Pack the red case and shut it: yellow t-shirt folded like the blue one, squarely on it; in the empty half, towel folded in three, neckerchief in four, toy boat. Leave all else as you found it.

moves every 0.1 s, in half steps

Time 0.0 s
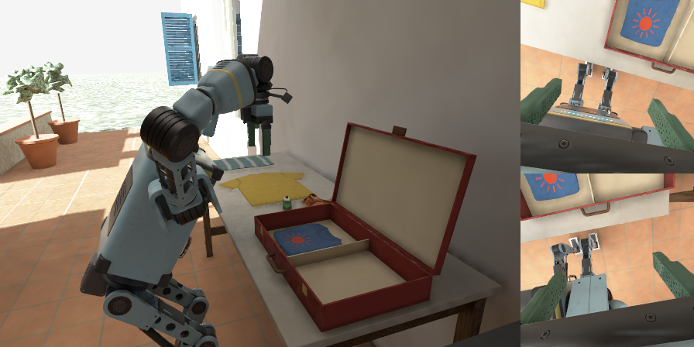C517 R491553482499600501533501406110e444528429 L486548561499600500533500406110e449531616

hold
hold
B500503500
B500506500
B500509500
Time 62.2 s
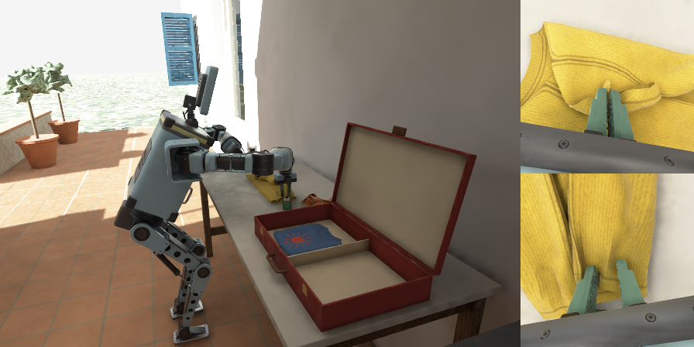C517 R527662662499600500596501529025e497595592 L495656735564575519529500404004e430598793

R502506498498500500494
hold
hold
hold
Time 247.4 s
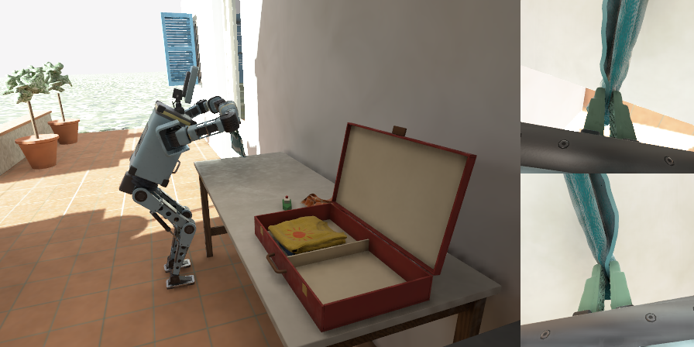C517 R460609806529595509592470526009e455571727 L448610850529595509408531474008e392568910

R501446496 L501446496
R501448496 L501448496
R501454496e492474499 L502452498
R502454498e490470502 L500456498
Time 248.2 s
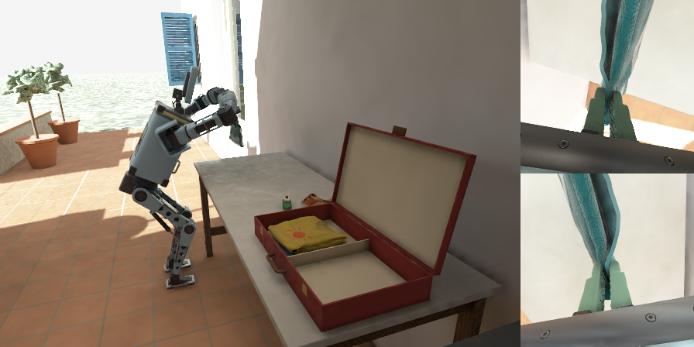C517 R460592805529595508592469526009e452561727 L448592849529595509408531474008e392560906

hold
hold
hold
hold
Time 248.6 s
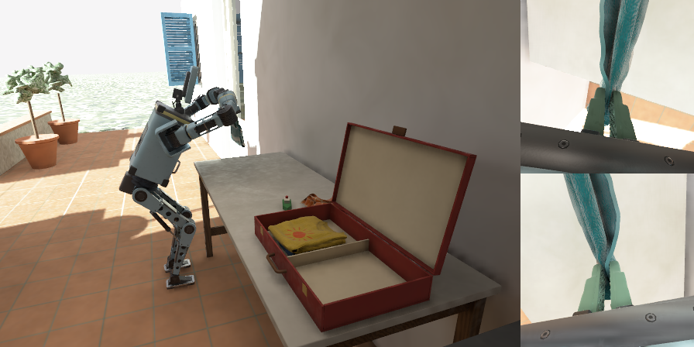C517 R460592805529595508592469526009e452561727 L448592849529595509408531474008e392560906

hold
hold
hold
B500498500
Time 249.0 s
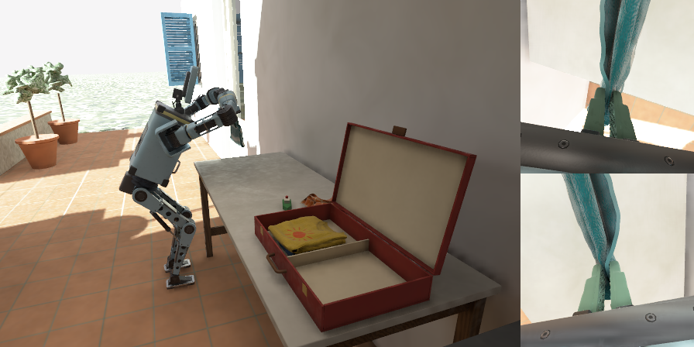C517 R460592805529595508592469526009e452562727 L448592849529595509408531474008e392560906

B500497500
B500496500
B500495500
B500494500
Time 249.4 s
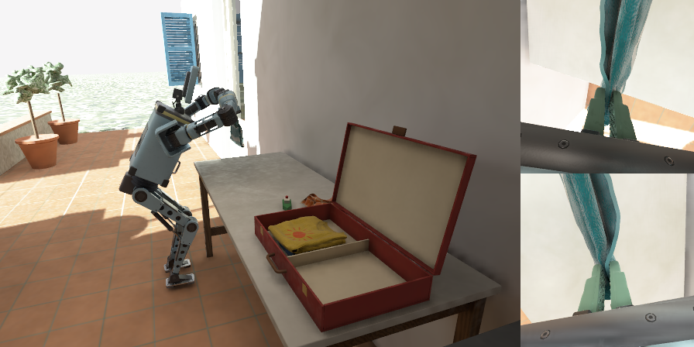C517 R461592803529595508592469526009e453562725 L449592847529595509408531474008e392560905

B499493500
B499492500
B500491500
B500490500
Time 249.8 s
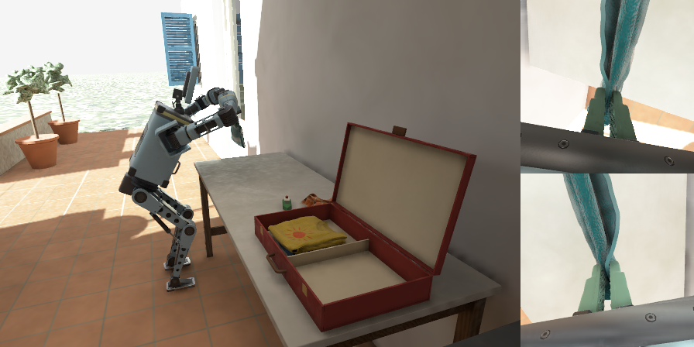C517 R462592800529595508592469526009e453562722 L449592843530595509408531474008e393560901

B499489500
B499488500
B499487500
B500486500
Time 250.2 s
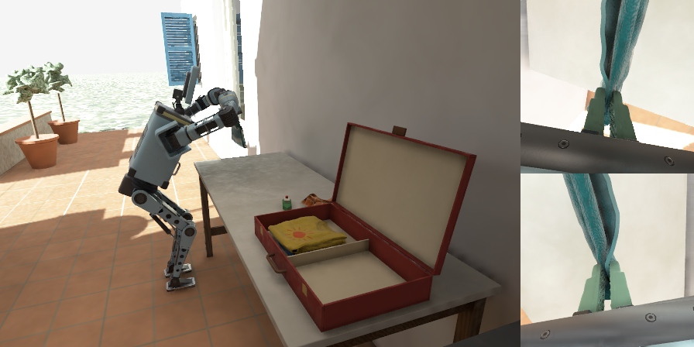C517 R463592795529595508592469526009e455562717 L451592838530595509408531474008e394560896

B500485500
B499484500
B499483500
B499482501
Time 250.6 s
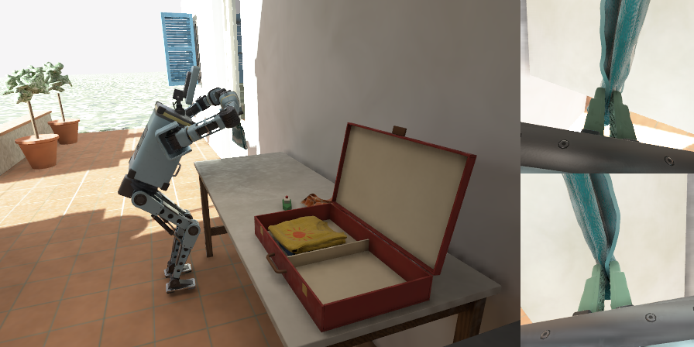C517 R465592788529595508592469526009e456562711 L453592831530595509408531474008e396560890

B499481501
B499480500
B499480500
B499479500
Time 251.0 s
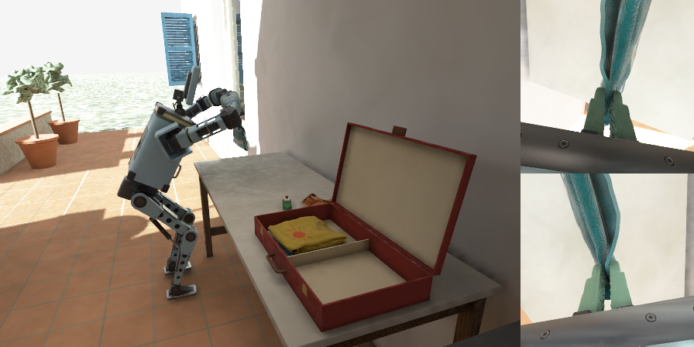C517 R467592780529595508592469526009e459562703 L455592823529595509408531474008e398560882

B499477500
B499476500
B499476500
B499475500
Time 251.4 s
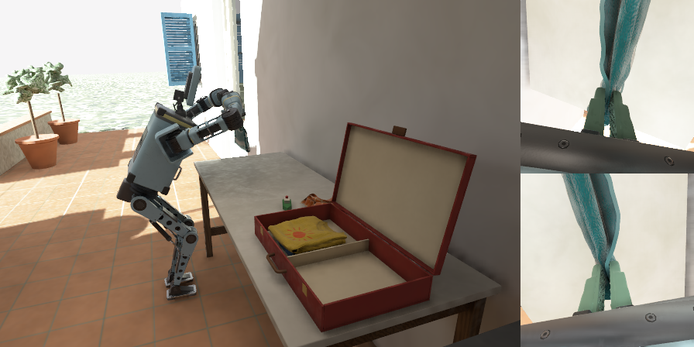C517 R470592770529595509592469526009e461562693 L458592813529595509408531474008e401560872

B499474500
B499473500
B499472500
B498472501
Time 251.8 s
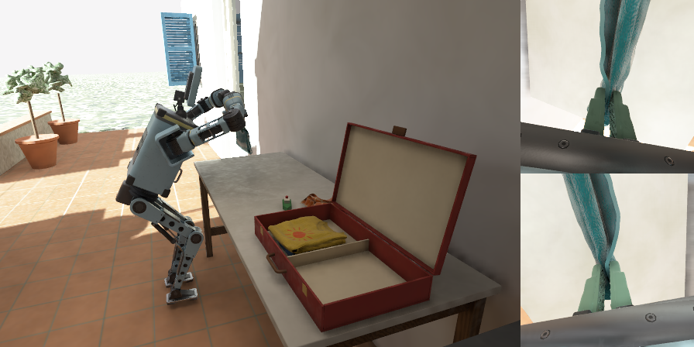C517 R473592759529595508592469526009e464562682 L461592802529595509408531474008e404560861

B498471501
B499470500
B499469500
B499469500
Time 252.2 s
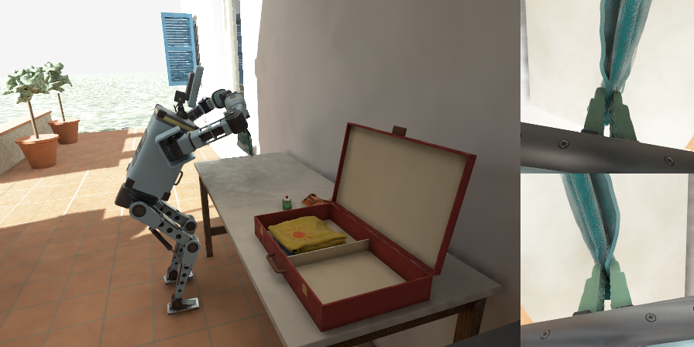C517 R476592746529595509592469526009e468562670 L464592790529595509408531474008e407560849

B498468500
B498467500
B498467500
B499466500
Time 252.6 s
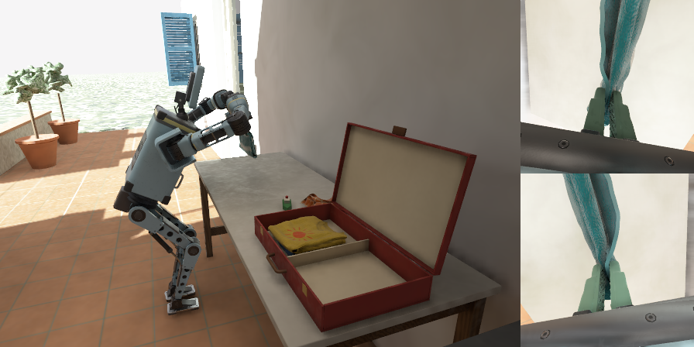C517 R480592732529595509592469526009e471562656 L467592776529595509408531474008e410560835

B499465500
B498464501
B498464501
B498464500
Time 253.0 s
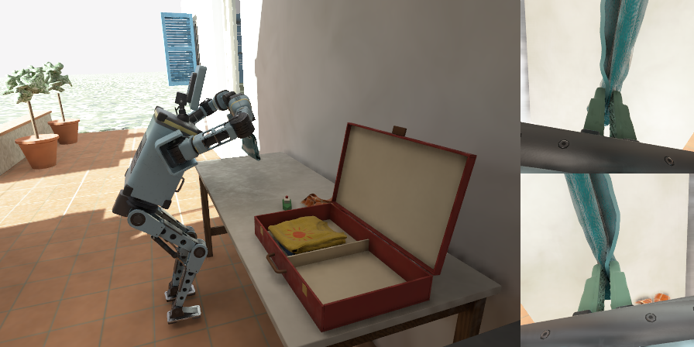C517 R484592718529595509592469526009e475562642 L471592761529595509408531474008e414560820

B498464500
L500500502 B498462500
B499462500
B499461500
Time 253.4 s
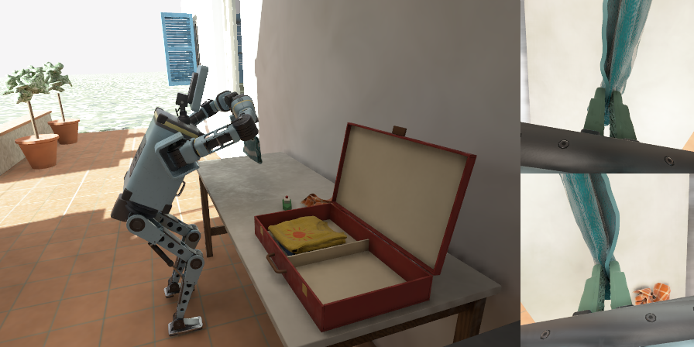C517 R488592702529595509592469526009e480562626 L476592746529595509408531474008e418560805

B498461501
B498461501
B498461500
B498460500
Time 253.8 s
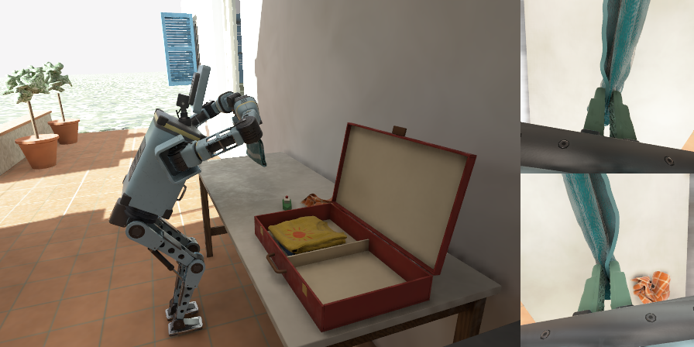C517 R493592686529595509591469526009e484562610 L480592730529595509408531474008e423560789

B498460500
B498459500
B498459500
B498459501
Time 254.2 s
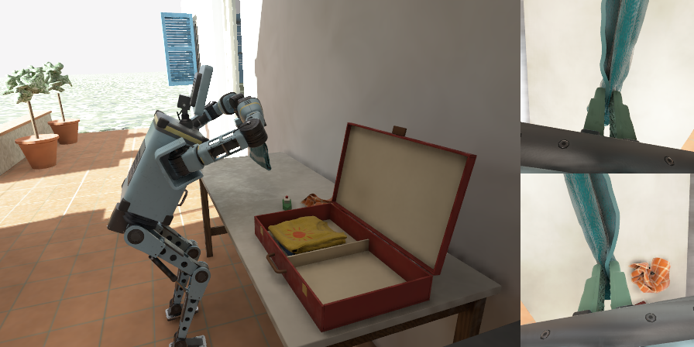C517 R497592669529595509591469526009e489562593 L485592713529595509408531474008e427560772

B498458501
B498458500
B498458500
B498458500
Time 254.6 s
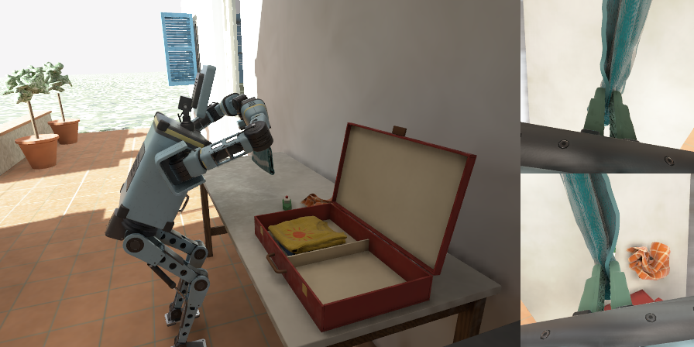C517 R502592652529595509591469526009e494562576 L489592695529595509409531474008e432560755

B498458500
B498458500
B498458501
B499458501
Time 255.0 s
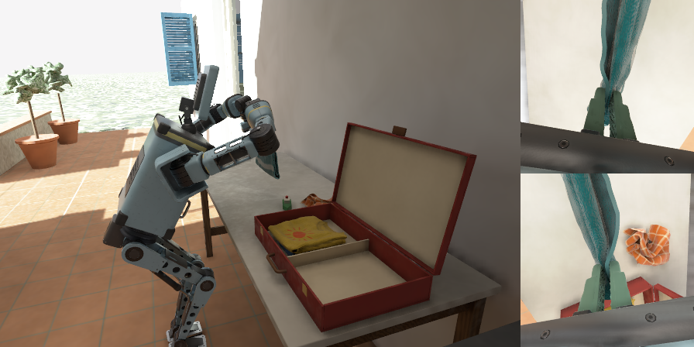C517 R507592635529595509591469527009e498562559 L494592678529595509409531474008e436560737

B498457500
B498458500
B498458500
B498458500
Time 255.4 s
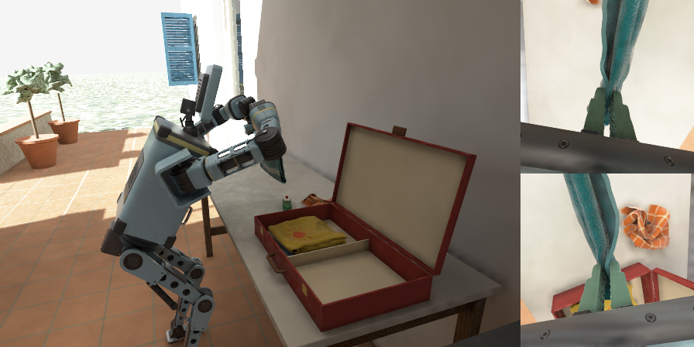C517 R512592617529595509591469527009e503562541 L499592661529595509409531474008e441560720

B498457500
B498458500
B498457501
B498458501
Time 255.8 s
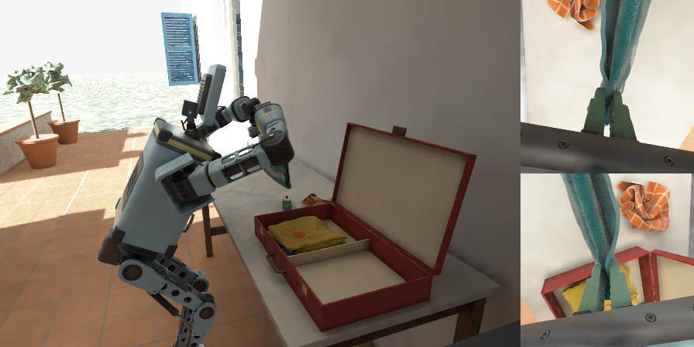C517 R517592600529595509591469527009e508562524 L504592643529595509409531473008e446560702

B498458500
B498458500
B498459500
B498459500
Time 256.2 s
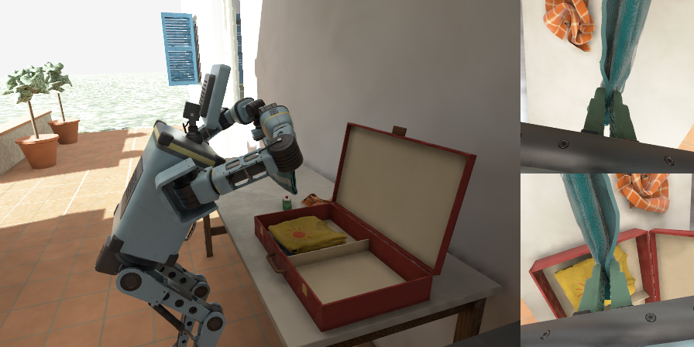C517 R521592582529595509591469527009e513562506 L509592626529595509409531473008e451560685

B498459500
B499460501
B499460501
B498461500
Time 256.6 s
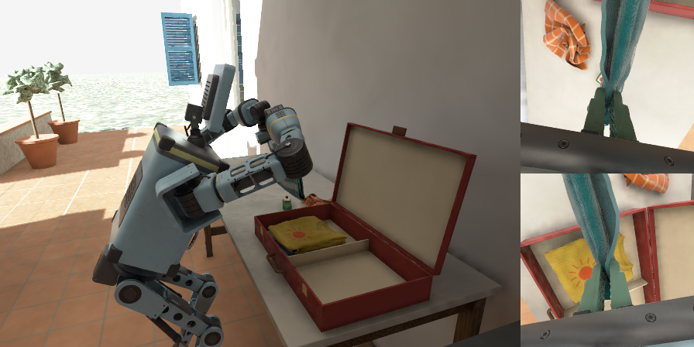C517 R526592566529595509591469527009e518562490 L513592610529595509409531473008e455560668

B498460500
B498461500
B498461500
B498462500
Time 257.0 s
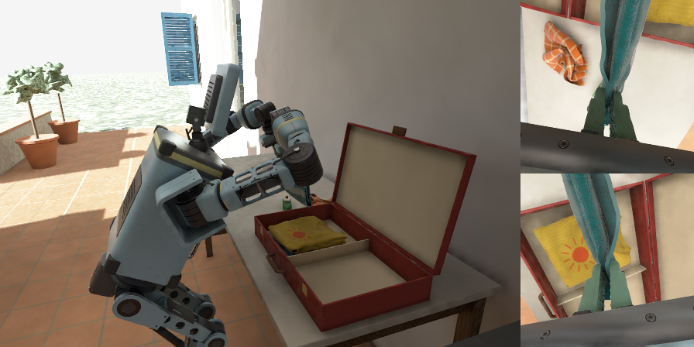C517 R531592550529595509591469527009e523562474 L518592593529595509409531473008e460560652

B498462501
B498463501
B498463500
B499464500
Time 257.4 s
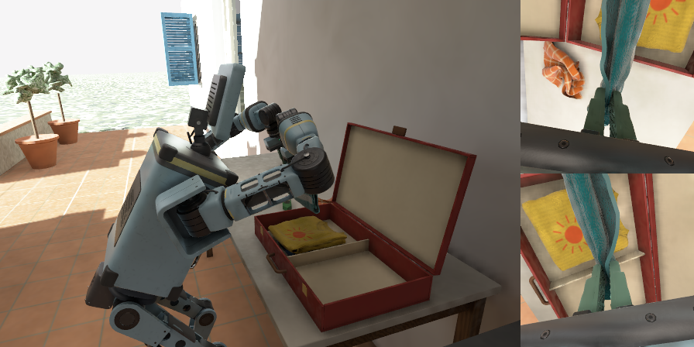C517 R535592535529595509591469527009e527562458 L522592578529595509409531473008e464560637

B499465500
B498466500
B498466500
B499466500
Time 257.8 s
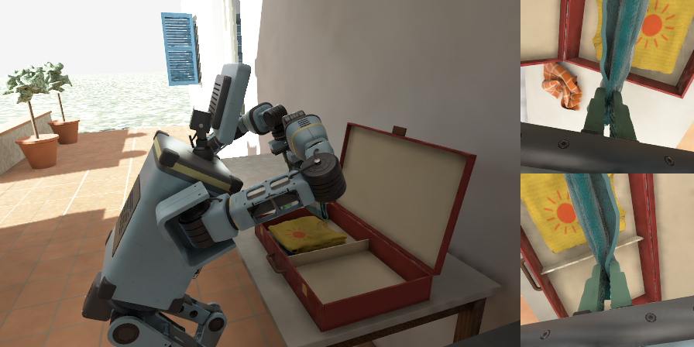C517 R539592520529595509591469527009e531562444 L526592564529595509409531473008e468560622

B499466500
B498467500
B498469501
B499470501
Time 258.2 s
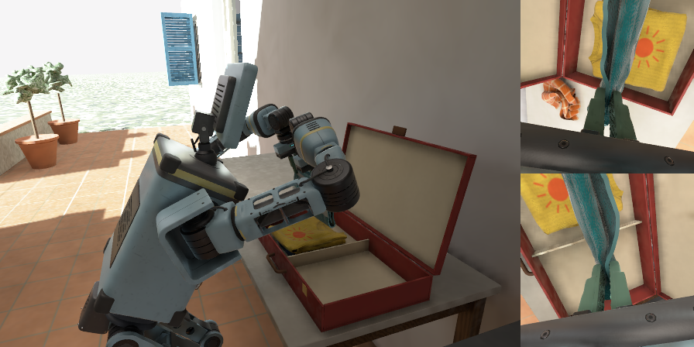C517 R543592507529595509591469527009e535562430 L530592550529595509409531473008e472560609

B499470500
B499470500
B498471500
B498472500
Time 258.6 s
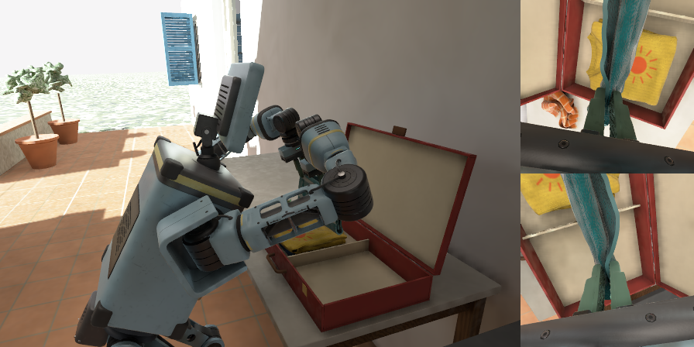C517 R546592495529595509591470527009e539562418 L533592538529595509409531473008e475560596

B499473500
B499474500
B499474500
B499475500
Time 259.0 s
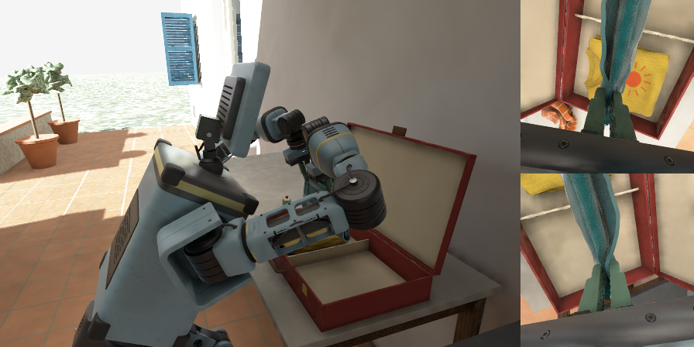C517 R549592484529595509591469527009e542562407 L536592528529595509409531473008e479560585

B499476501
B499478501
B499478500
B499479500
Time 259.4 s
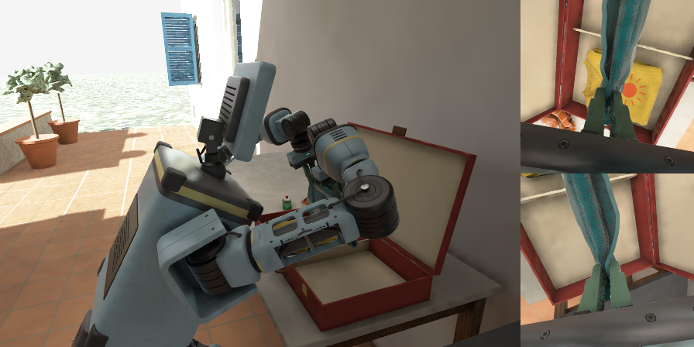C517 R552592475529595509591469527009e545562398 L539592519529595509409531473008e481560576

B499480500
B499481500
B499482500
B499483500
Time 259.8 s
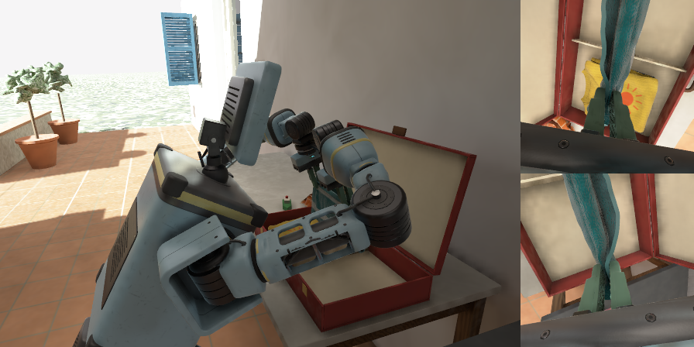C517 R554592467529595509591469527009e547562390 L541592511529595509409531473008e483560568

B499483500
B499484500
B500485500
B500487500
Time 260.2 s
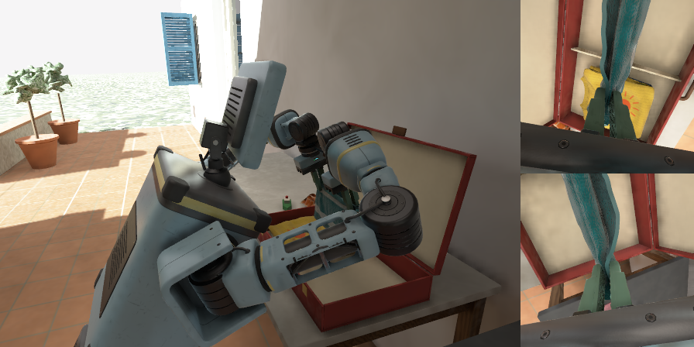C517 R556592461529595509591469527009e549562383 L543592504529595509409531473008e485560561

B499488500
B499489500
B499490500
B500491500
